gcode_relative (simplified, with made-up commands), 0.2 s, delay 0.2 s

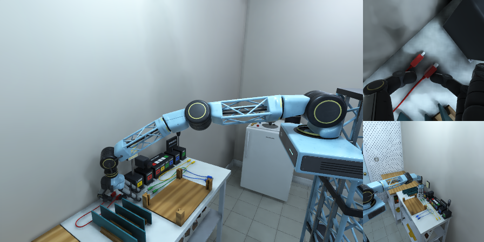R 969 164 8, 10 -18 -98, -87 -49 0, 28, tips 0 -27 158, 30 122 159, 0 25 160, -30 122 159. Camera 382 921 710, 27 -92 -28, -96 -29 1

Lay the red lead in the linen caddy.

G91 G1 X0.1 Y-0.1 Z-2.6 A0.0 B0.0 C0.0 S28.6
